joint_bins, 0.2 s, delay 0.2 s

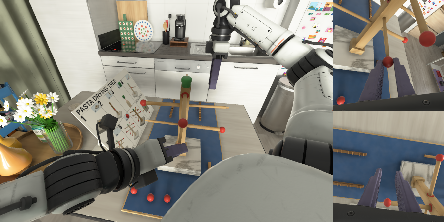R joints 162 86 -138 80 -90 115 -39, 340 -609 290, -1 0 -100, -51 86 0, 30. L joints 92 0 -98 107 64 -24 -96, 272 -291 229, -8 -86 -50, -62 -35 71, 22. Torso joints 329. Base. Head -50 36. Camera 126 -67 554, 52 -62 -59, -77 -64 0

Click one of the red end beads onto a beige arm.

128 127 128 127 128 128 128 59 131 125 126 124 131 131 127 0 128 128 128 128 128 128
